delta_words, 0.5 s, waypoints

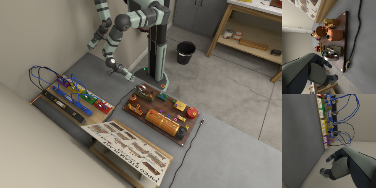R -444 841 950, -50 82 26, -53 -6 -85, 13, tips 13 21 104, 13 58 106, 5 36 62, -9 34 55. L -109 891 672, 42 83 36, -62 -2 78, 14, tips 12 -21 104, 13 -58 105, 6 -37 62, -8 -34 55. Base. Camera 994, -4 86 52, 100 5 0

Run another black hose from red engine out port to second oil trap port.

R right 2 down 41 away 9 tipaway 6 ccw 3 tipleft 3 open 1t500500500i500500500m500500500r500501500 L right 12 down 66 away 9 tipaway 3 ccw 1 tipright 6t500501500i500500500m500500501r500500500 B500500500
